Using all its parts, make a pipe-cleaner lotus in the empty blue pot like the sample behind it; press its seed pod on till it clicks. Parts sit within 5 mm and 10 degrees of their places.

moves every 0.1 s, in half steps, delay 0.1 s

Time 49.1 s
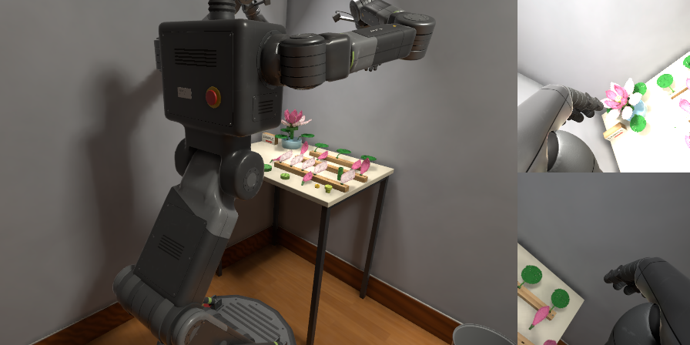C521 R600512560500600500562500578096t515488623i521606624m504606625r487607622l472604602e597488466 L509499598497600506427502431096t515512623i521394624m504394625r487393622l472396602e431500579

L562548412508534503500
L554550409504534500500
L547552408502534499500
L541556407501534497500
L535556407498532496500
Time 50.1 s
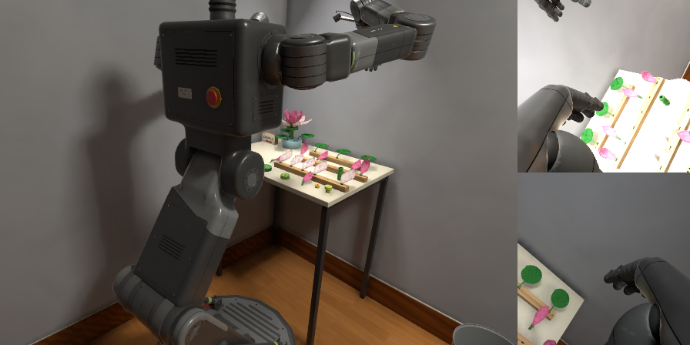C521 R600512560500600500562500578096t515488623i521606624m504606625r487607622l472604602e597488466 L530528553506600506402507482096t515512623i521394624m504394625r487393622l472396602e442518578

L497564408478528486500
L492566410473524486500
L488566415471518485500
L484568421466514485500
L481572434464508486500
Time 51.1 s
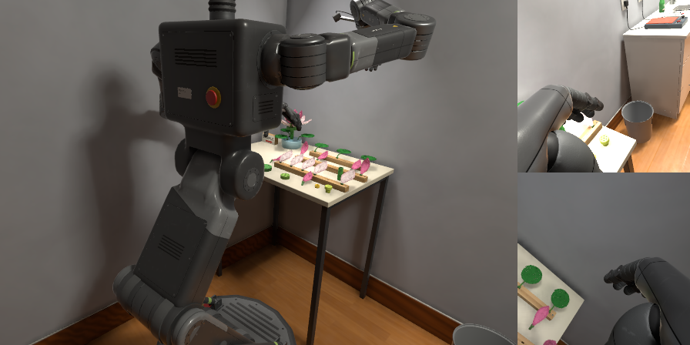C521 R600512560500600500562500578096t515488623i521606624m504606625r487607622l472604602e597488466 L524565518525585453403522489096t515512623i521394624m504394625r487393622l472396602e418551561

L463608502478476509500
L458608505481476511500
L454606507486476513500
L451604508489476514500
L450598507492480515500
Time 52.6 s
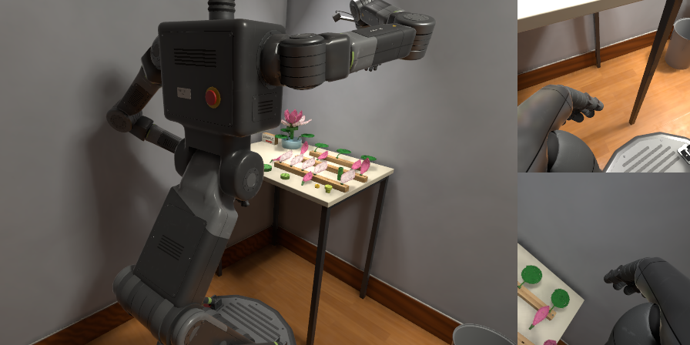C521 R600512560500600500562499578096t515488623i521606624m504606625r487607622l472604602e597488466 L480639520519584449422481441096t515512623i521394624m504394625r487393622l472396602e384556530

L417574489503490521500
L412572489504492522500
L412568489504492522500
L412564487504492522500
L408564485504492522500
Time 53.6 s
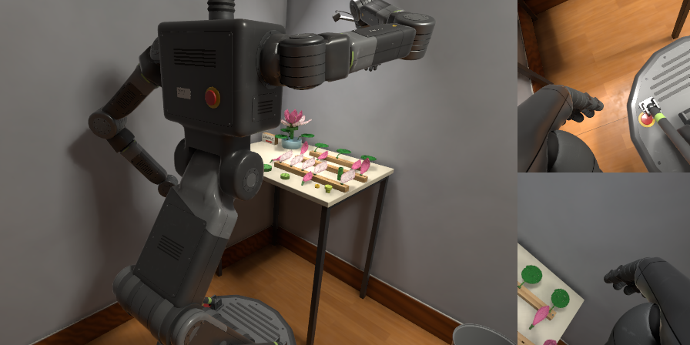C521 R600511560500600500562499578096t515488623i521606624m504606625r487607622l472604602e597488466 L434674513492589454442459430096t515512623i521394624m504394625r487393622l472396602e378557511

L404550471505498524500
L406548468502498523500
L406548463501500524500
L410548457501502524500
L413548449501502524500
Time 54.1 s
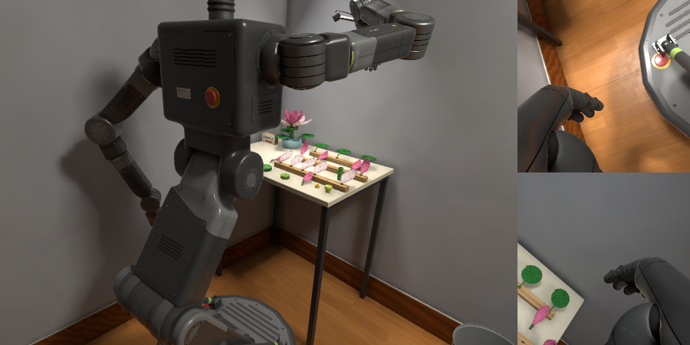C521 R599511560500600500562499578096t515488623i521606624m504606625r487607622l472604602e597488466 L409687505475586456451450429096t515512623i521394624m504394625r487393622l472396602e379560502

L423550442501502524500
L434552432498504523500
L459554424494508521500
L482552422491510518500
L516548428490512512500
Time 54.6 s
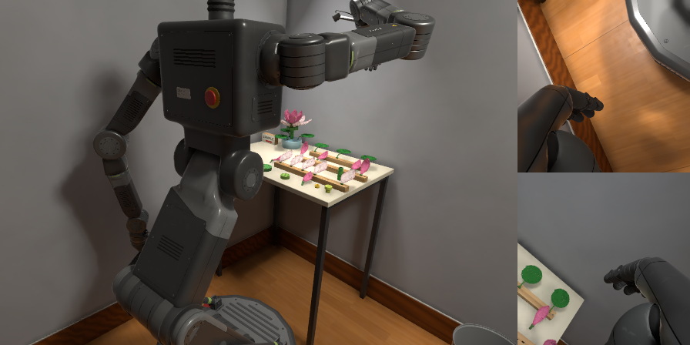C521 R599511560501600500562499578096t515488623i521606624m504606625r487607622l472604602e597488466 L392700489458579455459439432096t515512623i521394624m504394625r487393622l472396602e389569490

L537542435490512507500
L547532450491510504500
L540520467494506501500
L523508487497504499500
L509502496
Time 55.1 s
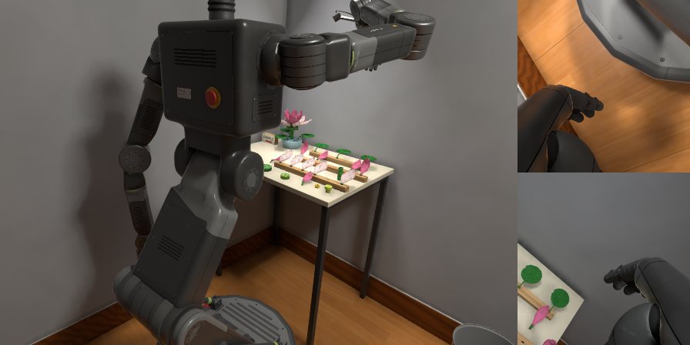C521 R600511560500600500562499578096t515488623i521606624m504606625r487607622l472604602e597488466 L399708475451573453457433440096t515512623i521394624m504394625r487393622l472396602e407579486

hold
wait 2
Rm500499500
Ri498500500m500485500r500492501l500499501
Ri496500500m500453485r500462496l502480507
Ri495500500m501444465r502437471l505448499
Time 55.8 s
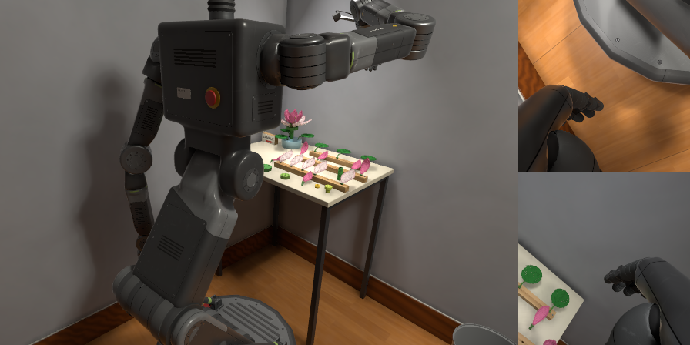C521 R600511560500600500562499578096t515488623i520606624m504598625r487602622l472603603e597488466 L400709475451574453456433440096t515512623i521394624m504394625r487393622l472396602e408579486

Ri496500500m502456453r502445450l507437472
Rm502481463r502471450l505456452
Rr501494474l502485459
Rm501499494l500500480
Rr501500498
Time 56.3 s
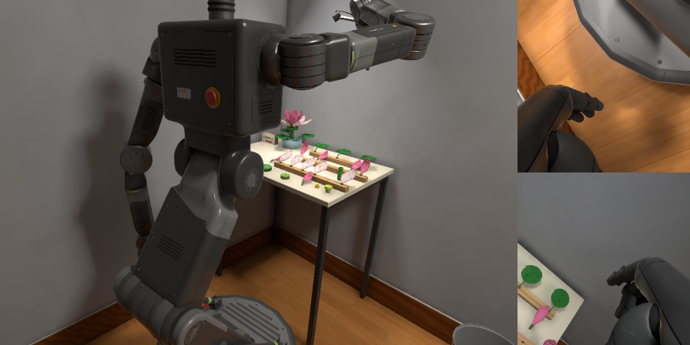C521 R600511560500600500562499578072t515488623i515605624m506544576r490540570l478539563e597488466 L400709475451574453456433440096t515512623i521394624m504394625r487393622l472396602e408579485

Rl501500498
R496502502500498504500
R489506505502496508500r500500498
R481510507503494512500
R474512510504494518500
R466514512507492523500
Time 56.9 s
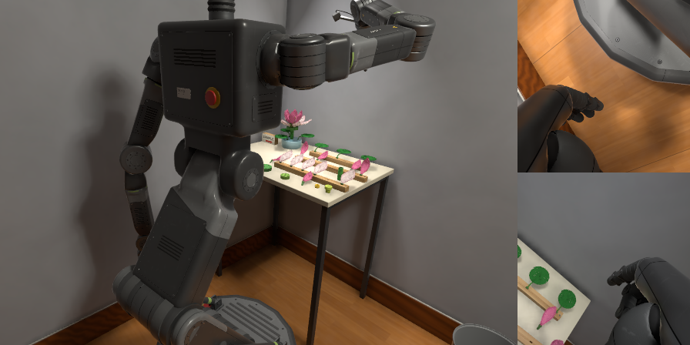C521 R597512561496600502560501580072t515488623i515605624m506544575r490540567l479539560e597489466 L400709475451574453456433440096t515512623i521394624m504394625r487393622l472396602e408579485

R456516515510488529500e505520497
R449516514510486535500e506520495
R444510514512488539500e506524495
R437506513515488544500e508532494
R433498513516488550500e507534492
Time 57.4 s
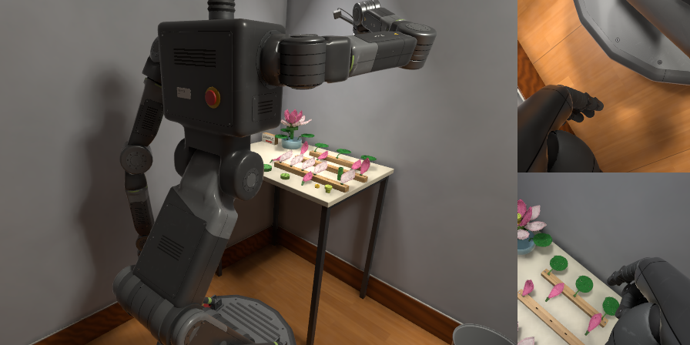C521 R585516564470595508551509586072t515488623i515605624m506544575r490540567l479539560e599494466 L400709475451574453456433440096t515512623i521394624m504394625r487393622l472396602e408579486

R430488512519488557500e508538489
R431476509519490562500e507542488
R436466505521490566500e506546490
R445452502522494572500e506548486
R459440498522498576500e506550481
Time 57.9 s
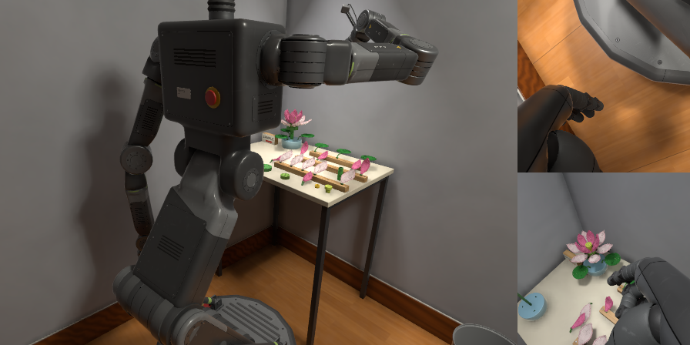C521 R565511567428567516535516592072t515488623i515605624m506544575r490540567l479539560e600504463 L400709475451574453456433440096t515512623i521394624m504394625r487393622l472396602e408579486

R473428495521500581500e505552482
R494420492521502583500e503556479
R517416489518506587500e501556475
R542416486515510591500e500556473
R570422484512514594500e499556470
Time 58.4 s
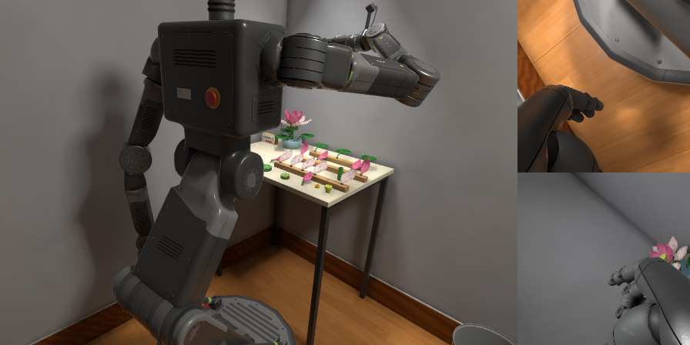C521 R559490565403502524524520595072t515488623i515605624m506544575r490540567l479539560e601517458 L400709475451574453456433440096t515512623i521394624m504394625r487393622l472396602e408579485

R596434482511516597500e497558466
R618448478509518600500e494558465
R638472477502520601500e493558463
R651494473498520601500e491554460
R659520470494518601500e491552458
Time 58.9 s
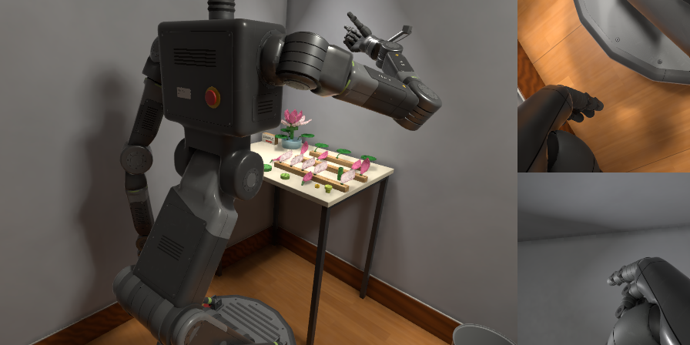C521 R585472561439429534517529594072t515488623i515605624m506544575r490540567l479539560e601530450 L400709475451574453456433440096t515512623i521394624m504394625r487393622l472396602e408579486

R658548468490518598500e488550457
R652576466486516600500e485550456
R642598462484514599500
R623616460482510596500
R602632457479508595500e482540453
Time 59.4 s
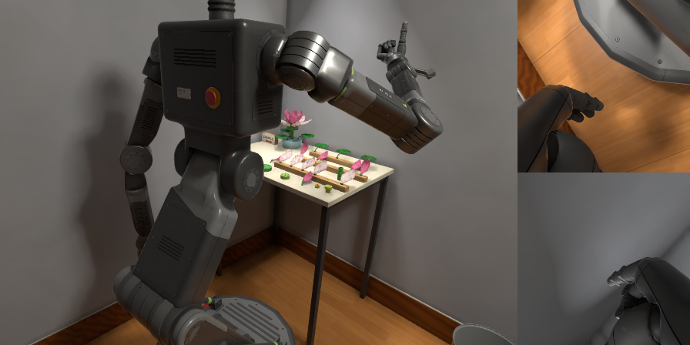C521 R627485552519413546497546589072t515488623i515605624m506544575r490540567l479539560e598542438 L400709475451574453457433440096t515512623i521394624m504394625r487393622l472396602e408579486

R582646453478504595500e479540452
R564662444477502598500e477538449
R560680426476504610500e477532440
R546694407476508620500e475530434
R520692390478508624500e473526431
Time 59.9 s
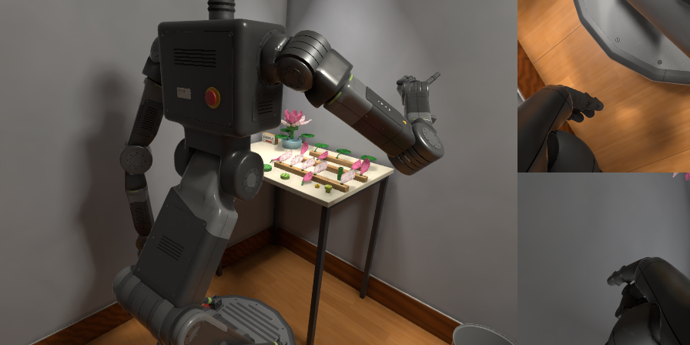C521 R650526538576467556460544580072t515488623i515605624m506544575r490540567l479539560e593550425 L400709475451574453456433440096t515512623i521394624m504394625r487393622l472396602e408579485

R489670385480508619500e471520432
R467648378482510618500e471514432
R466626372482518613500e475506434
R478606368482530604500e479500439
R491580376481538589500e484494448
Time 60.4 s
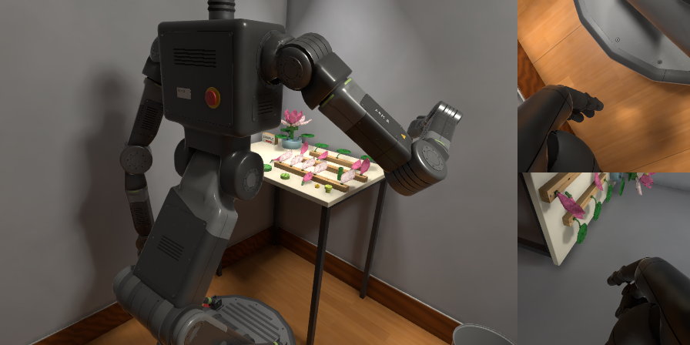C521 R647571507566559547441501581072t515488623i515605624m506544575r490540567l479539560e586555407 L400709475451574453456433440096t515512623i521394624m504394625r487393622l472396602e408579486

R494566383481542580500e484492454
R493550390481542571500e486490458
R489540399483542566500e487490460
R485528409484538559500e489488463
R487520418486536554500e489488468
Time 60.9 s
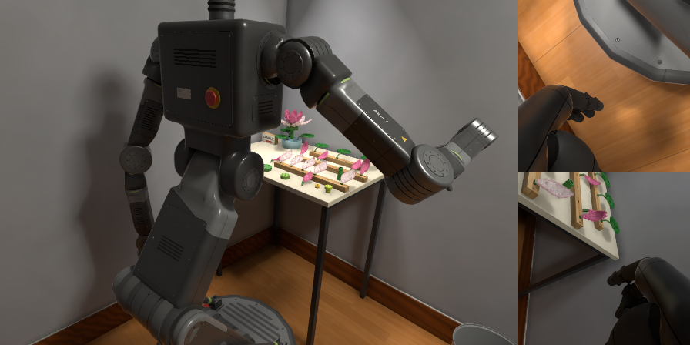C521 R642588476522595521478484596072t515488623i515605624m506544575r490540567l479539560e582554395 L400709475451574453456433440096t515512623i521394624m504394625r487393622l472396602e408579486

R486512429487532546500e491488473
R485508436487528542500e492488475
R486504444489526537500e496488478
R489500454491522531500e496490482
R491498462491518527500e495492485
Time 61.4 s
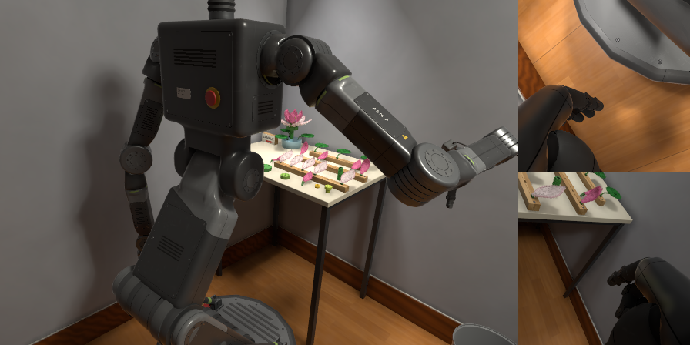C521 R637592457487599510511491599072t515488623i515605624m506544575r490540567l479539560e579551388 L400709475451574453457433440096t515512623i521394624m504394625r487393622l472396602e408579486

R492496470493514521500
R494498478494512516500
R496498487496508511500
hold
R498498501
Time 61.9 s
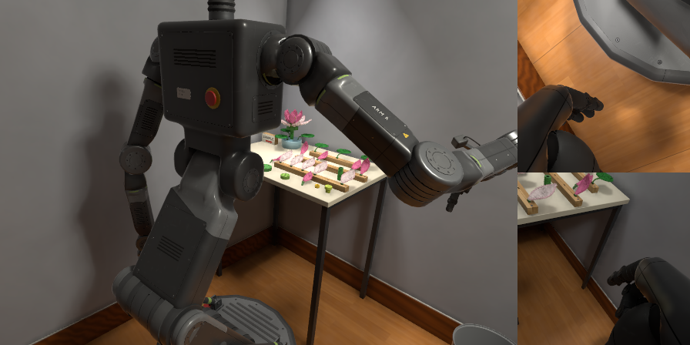C521 R634592449471595508524499597072t515488623i515605624m506544575r490540567l479539560e579549385 L400709475451574453456433440096t515512623i521394624m504394625r487393622l472396602e408579486

R499498503
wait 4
R500498504
hold
R500498504
R500498504
hold
hold
B501502501
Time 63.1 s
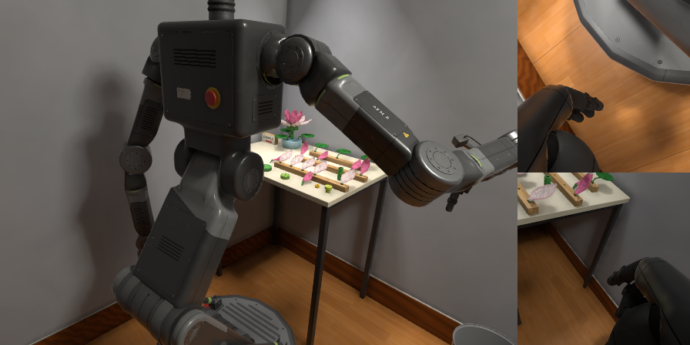C521 R634592450470595508524500597072t515488623i515605624m506544575r490540567l479539560e579549385 L400709475451574453457433440096t515512623i521394624m504394625r487393622l472396602e408579486

B504508505
B510518512
B515530520
B521541527
B524550533
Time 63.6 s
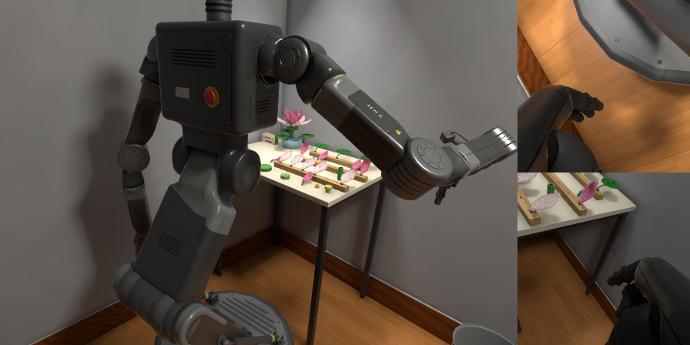C521 R631592464470595507520499598072t515488623i515605624m506544575r490540567l479539560e578549395 L396708480453574452459433438096t515512623i521394624m504394625r487393622l472396602e404579490

B528556537
B529559539
B530562541
B529561541
B528559539
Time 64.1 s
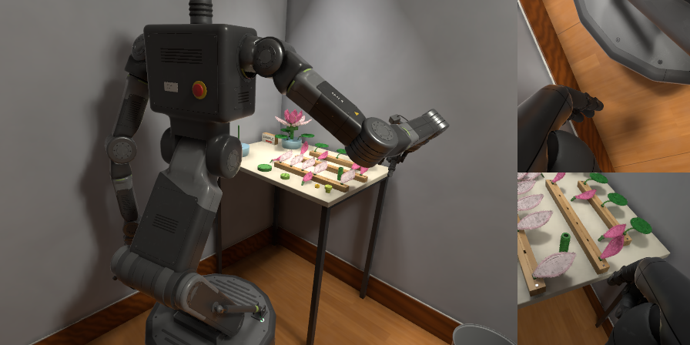C521 R614592514469595502506500600072t515488623i515605624m506544575r490540567l479539560e571549436 L378708498460574446468433433096t515512623i521394624m504394625r487393622l472396602e386579508

B525552534
B522545530
B518536525
B513525517
B508514509
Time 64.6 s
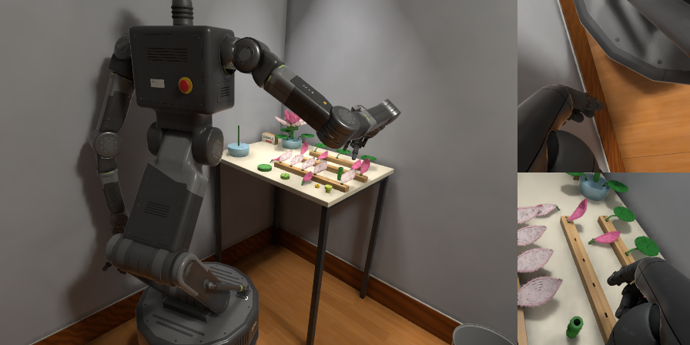C521 R594591552469595499495500600072t515488623i515605624m506544575r490540567l479539560e560549472 L362709510466574441475433430096t515512623i521394624m504394625r487393622l472396602e368579521

hold
hold
hold
hold
hold
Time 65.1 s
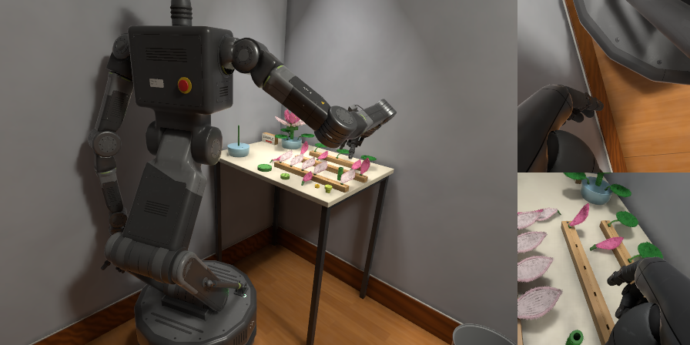C521 R593592554469595499495500600072t515488623i515605624m506544575r490540567l479539560e559549477 L362708511466574441476433430096t515512623i521394624m504394625r487393622l472396602e366579523

hold
hold
hold
hold
hold
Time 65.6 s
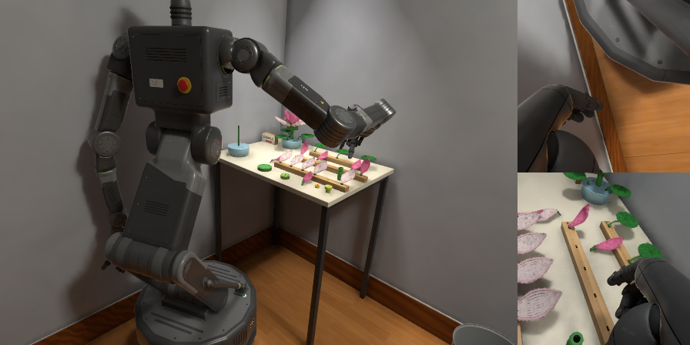C521 R593592555469595499495500600072t515488623i515605624m506544575r490540567l479539560e559549478 L361709511466574441476433430096t515512623i521394624m504394625r487393622l472396602e366579524

E498501
E481507
E452519
E421531
E403538
E407536
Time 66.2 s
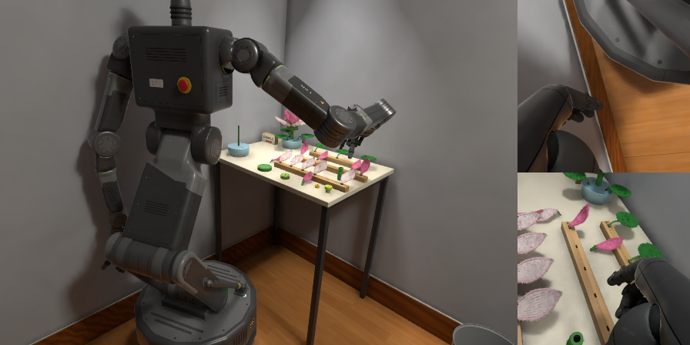C521 R593592555469595499495500600072t515488623i515605624m506544575r490540567l479539560e559549478 L361709511467574441476433430096t515512623i521394624m504394625r487393622l472396602e366579524

E434525
hold
hold
hold
hold
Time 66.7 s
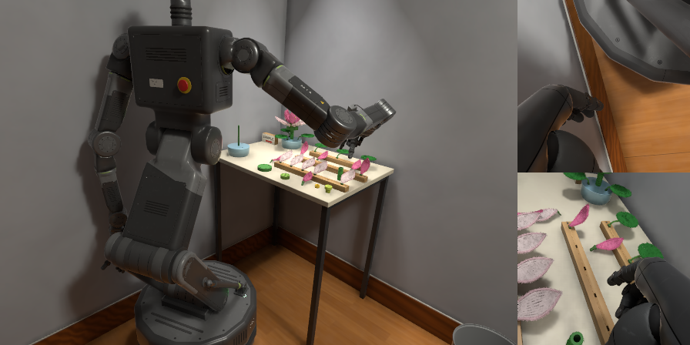C521 R593592555469595499495500600072t515488623i515605624m506544575r490540567l479539560e559549478 L361709511467574441476433430096t515512623i521394624m504394625r487393622l472396602e366579524

hold
hold
R504512495t500502501i500494502
R507528490500502500500t500507502i500488502
R503538490t500512501i500484501
R498534497500502500500t500513501
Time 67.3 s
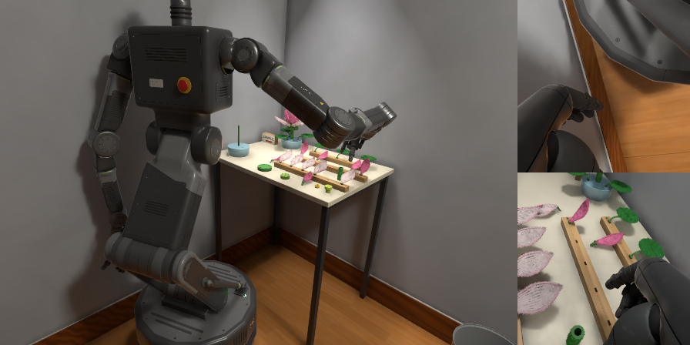C521 R594595554469595499495500600064t515491624i515596626m506544575r490540567l479539560e558550478 L361709511467574441476433430096t515512623i521394624m504394625r487393622l472396602e366579524

R497520500t500510500i500491499
Ri499489500
R500498503t500504498i500487500
Rt500508499i500488500
Rt500511500i500495500
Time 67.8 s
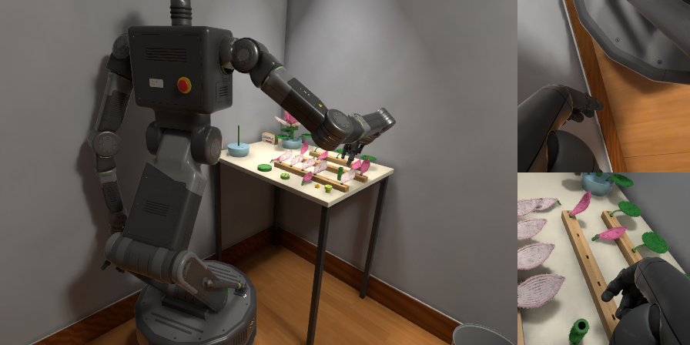C521 R594599553469595499496499600041t515505624i515578625m506544575r490540567l479539560e557552478 L361709511467574441476433430096t515512623i521394624m504394625r487393622l472396602e366579524

Rt500512500i500495500
Rt500511500
Rt500502500i500498500
Rt501512498i502485497m500500498r500501498l500500499
Rt500500501i500499500m500500499r500500499l500501500
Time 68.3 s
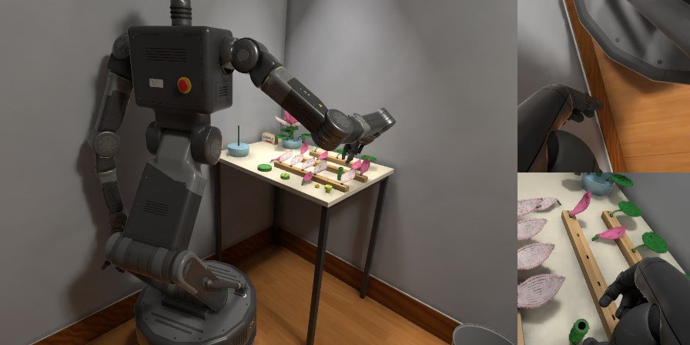C521 R594599553469595499496500600024t515518624i515572625m507544575r490540567l479539560e557552478 L361709511467574441476433430096t515512623i521394624m504394625r487393622l472396602e366579524

Rt500504500l500500501
R497504502l500500501
R494516502497500500500
R490528503
R487538502
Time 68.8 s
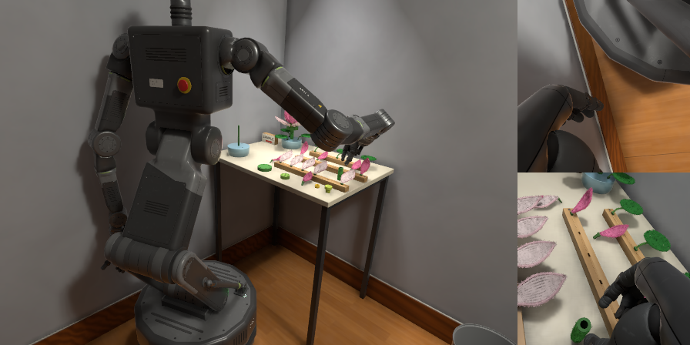C521 R593601553469595498496501600019t515523624i515570625m507544574r490540566l479539560e556552478 L361709511467574441476433430096t515512623i521394624m504394625r487393622l472396602e366579524

R487540502
R488538501
R491524502
R494512502
hold
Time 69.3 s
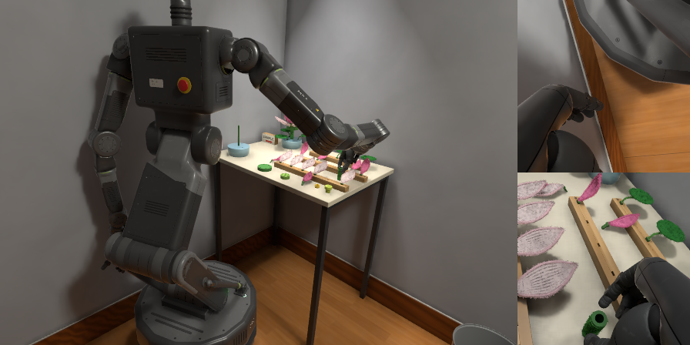C521 R590610553469595498496501600019t515523624i515570625m507544574r490540566l479539560e554556479 L361709511467574441476433430096t515512623i521394624m504394625r487393622l472396602e366579524

hold
Rt500501500i500499500
Rt500505500i500496500
R498498501
Ri500496500
Rt500504500i500495500
hold
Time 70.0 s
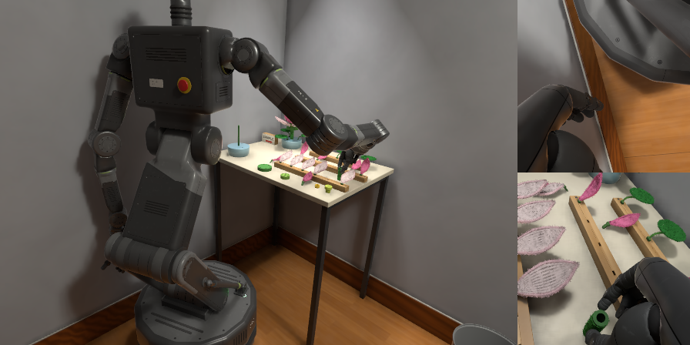C521 R590610553469595498496501600012t515528624i516566625m507544574r490540566l479539560e554556478 L361709511467574441476433430096t515512623i521394624m504394625r487393622l472396602e366579524

Rt500504500i500495500
Rt499504500i500495500
Rt500501499i500497499l500500499
Rt500506498i501494498m500500499r500501499l500500498
R500500503t501510497i501490497m500500497r500500497l501500497
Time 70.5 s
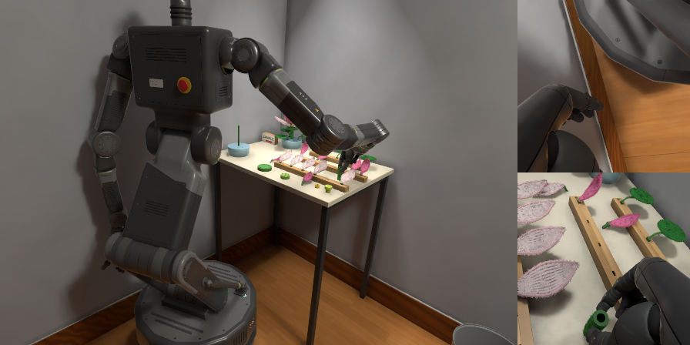C521 R590610553469595498496501600009t515530624i515562626m507544574r490540566l479539560e554556478 L361709511467574441476433430096t515512623i521394624m504394625r487393622l472396602e366579524

Rt501511497i501490497
R500498503t501511497m500500497r500500497l501501497
R500482503t502512497i502490497m500500497r500500497
R497460502m500500497l500500498
R484436512m500500497r500500497l500500498
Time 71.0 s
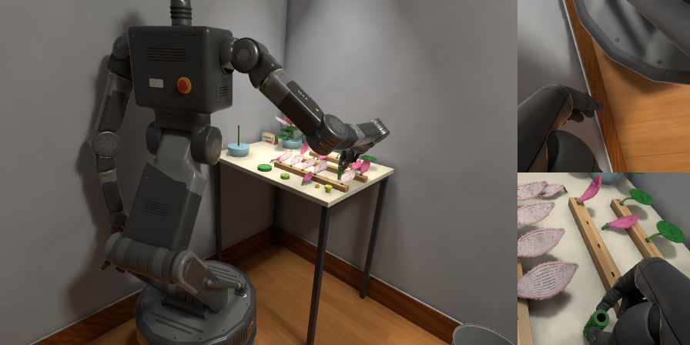C521 R590608553469595498496501600007t515531624i516561625m507544569r491540562l479540556e554556478 L361709511467574441476433430096t515512623i521394624m504394625r487393622l472396602e366579524

R465424524
R446422538500498500500t501511497m500500497r500500497l500501498
R430426547500496500500
R421434554498496501500
R416442558498496501500m500500497r499501498l500501498
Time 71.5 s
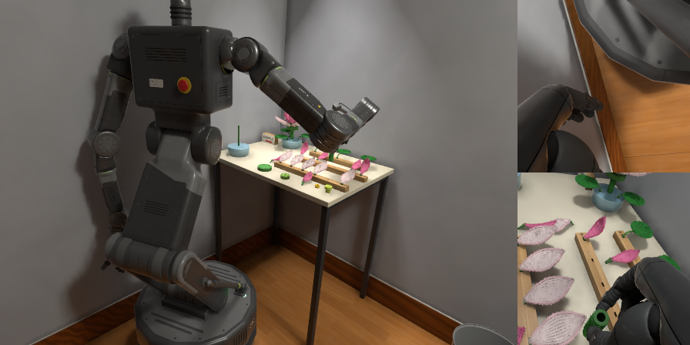C521 R579590561470595498494501600007t515531624i516562625m507544566r491540558l479541553e555552475 L361709511467574441476433430096t515512623i521394624m504394625r487393622l472396602e366579524

R413448560500494500500
R411452561
R409456563501496502500m500501499r500502499
R409460563501494502500
R408462564501494502500
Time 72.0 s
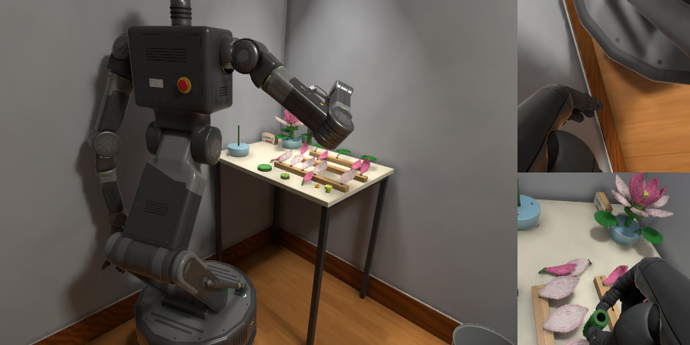C521 R556578575470595496490501600007t515531624i516562625m507545563r490542556l478541551e558551480 L361709511467574441476433430096t515512623i521394624m504394625r487393622l472396602e366579524

R408464564500494500500
R406468565500494500500
R406470565
R406472565501496502500
R405472566501494502500
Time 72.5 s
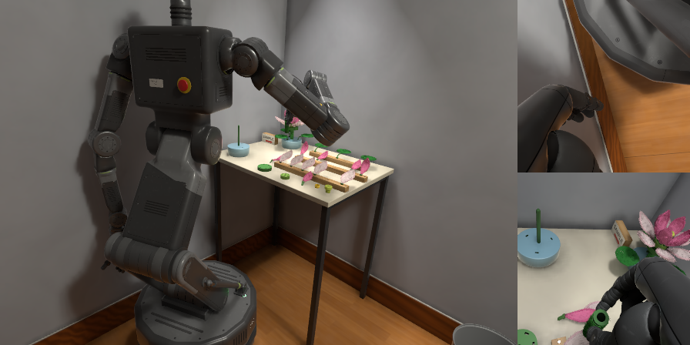C521 R533570591470595494486501599007t515531624i516562625m507545562r490542556l478541551e560554498 L361709511467574441476433430096t515512623i521394624m504394625r487393622l472396602e366579524

R405476566501494502500
R406478565500494500500e464522599
R407482567500496500500
R406484568500496500500
R406488568500496500500
